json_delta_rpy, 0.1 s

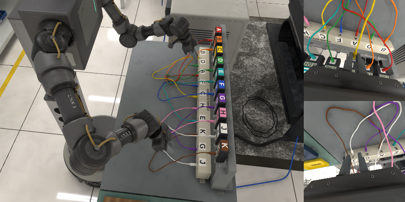R 507 -357 137, 50 0 -86, 1 100 0, 22. L 601 167 183, 49 -1 -87, 2 100 0, 11. Base. Camera 473 -879 1178, -6 59 -81, 99 11 1

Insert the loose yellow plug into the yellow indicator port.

{"left": {"position": {"x": 10.1, "y": 0.0, "z": -0.6}, "grip": 0.00}}
